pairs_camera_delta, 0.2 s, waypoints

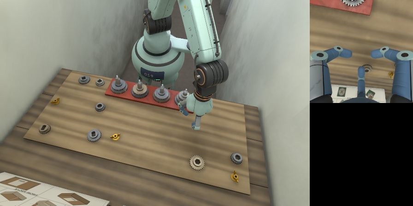R 153 63 727, -3 59 81, 83 47 -31, 46, tips 0 -31 133, 27 16 132, -27 16 132. Base. Camera 730, 3 -59 -81

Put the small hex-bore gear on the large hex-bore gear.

position x=+5 y=+59 z=-22 rotation rx=-0.6 ry=+0.1 rz=+0.0 grip=+1 thumb thumb_x=+0 thumb_y=+0 thumb_z=-1 index index_x=+0 index_y=+0 index_z=+0 middle middle_x=+0 middle_y=+0 middle_z=+0 | base forward=+0 left=+0 turn_left=+0.0
